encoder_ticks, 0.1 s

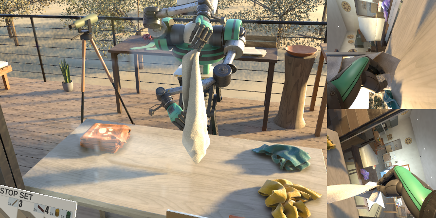R joints 120 -2 -86 67 63 -80 30, 551 120 1380, 45 -33 -83, 80 56 21, 0, tips 14 41 125, 22 53 127, 5 42 122, -12 47 122, -28 49 110. L joints 62 -1 -86 62 7 -112 60, 518 65 966, -10 72 -69, -95 -26 -14, 16, tips 15 -29 124, 21 -60 125, 4 -59 126, -12 -60 122, -28 -66 110. Torso joints 376. Base. Camera 1795 398 1733, -84 -30 -45, -32 95 -4
3412,2024,1068,2815,2764,1141,2385,0,14,41,125,22,53,127,5,42,122,-12,47,122,-28,49,110,2757,2036,1073,2759,2126,775,2730,16,15,-29,124,21,-60,125,4,-59,126,-12,-60,122,-28,-66,110,376,0,0,2048

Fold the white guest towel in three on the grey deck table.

3413,2024,1068,2814,2764,1141,2385,0,21,82,101,18,26,113,5,37,119,-12,47,122,-28,50,110,2757,2036,1073,2759,2126,775,2730,7,15,-34,124,21,-55,125,4,-54,126,-12,-55,122,-28,-60,110,376,0,0,2048
